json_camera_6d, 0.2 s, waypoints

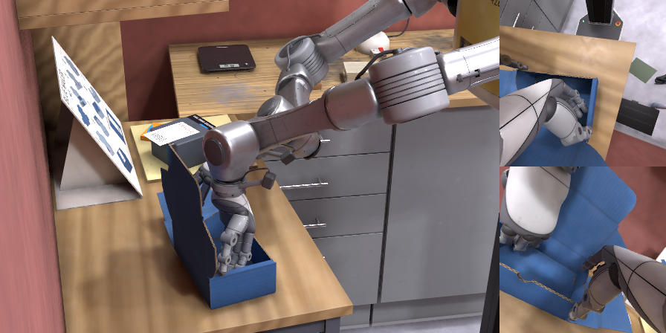R -69 97 1599, -15 90 42, -93 1 -36, 87, tips 11 3 136, 25 99 138, 7 114 134, -11 105 131. L -39 188 1430, -25 95 -16, -31 -23 -92, 25, tips 15 -29 133, 25 -72 135, 7 -70 134, -11 -68 131. Base. Camera 911, -1 -88 -47
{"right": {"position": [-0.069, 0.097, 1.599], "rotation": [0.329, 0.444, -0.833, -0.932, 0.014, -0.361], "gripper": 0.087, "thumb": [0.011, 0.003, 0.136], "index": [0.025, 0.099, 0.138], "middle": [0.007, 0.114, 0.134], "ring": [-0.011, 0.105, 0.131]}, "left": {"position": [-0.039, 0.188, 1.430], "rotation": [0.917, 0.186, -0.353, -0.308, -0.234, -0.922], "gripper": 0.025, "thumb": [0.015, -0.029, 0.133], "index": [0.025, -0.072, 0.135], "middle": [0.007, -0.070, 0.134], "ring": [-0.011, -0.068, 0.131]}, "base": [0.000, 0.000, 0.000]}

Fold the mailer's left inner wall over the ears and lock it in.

{"right": {"position": [-0.068, 0.102, 1.601], "rotation": [0.333, 0.445, -0.831, -0.935, 0.039, -0.353], "gripper": 0.073, "thumb": [0.010, 0.013, 0.137], "index": [0.025, 0.099, 0.138], "middle": [0.007, 0.106, 0.136], "ring": [-0.011, 0.106, 0.131]}, "left": {"position": [-0.039, 0.191, 1.430], "rotation": [0.910, 0.190, -0.369, -0.316, -0.259, -0.913], "gripper": 0.010, "thumb": [0.016, -0.035, 0.132], "index": [0.025, -0.069, 0.134], "middle": [0.007, -0.070, 0.134], "ring": [-0.011, -0.067, 0.131]}, "base": [0.000, 0.001, 0.000]}
